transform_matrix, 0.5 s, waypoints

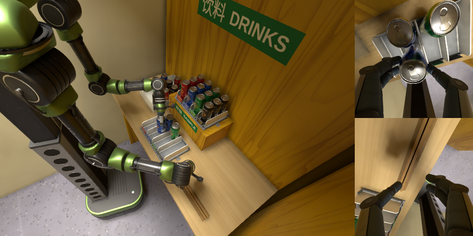R 474 -379 130, 0 -1 -100, -71 -70 1, 49, tips 0 -33 145, 12 32 146, -12 33 146. L 442 1 169, 1 0 -100, -16 -99 0, 49, tips 0 33 145, 12 -33 146, -12 -33 147. Base. Camera 293 -662 1010, 23 60 -77, 96 -29 6
right matrix: 0.705 -0.710 -0.004 0.474 -0.710 -0.704 -0.005 -0.379 0.001 0.007 -1.000 0.130; gripper: 0.049; thumb: 0.000 -0.033 0.145; index: 0.012 0.032 0.146; middle: -0.012 0.033 0.146
left matrix: 0.987 -0.162 0.007 0.442 -0.162 -0.987 0.003 0.001 0.006 -0.004 -1.000 0.169; gripper: 0.049; thumb: 0.000 0.033 0.145; index: 0.012 -0.033 0.146; middle: -0.012 -0.033 0.147
base: 0.000 0.000 0.000

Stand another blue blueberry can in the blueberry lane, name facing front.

right matrix: 0.705 -0.710 -0.004 0.474 -0.710 -0.705 -0.006 -0.380 0.001 0.007 -1.000 0.130; thumb: 0.000 -0.034 0.145; index: 0.012 0.033 0.146
left matrix: 0.987 -0.162 0.007 0.445 -0.162 -0.987 0.003 0.004 0.007 -0.004 -1.000 0.164; gripper: 0.034; thumb: 0.000 0.013 0.139; index: 0.012 -0.017 0.143; middle: -0.012 -0.015 0.142
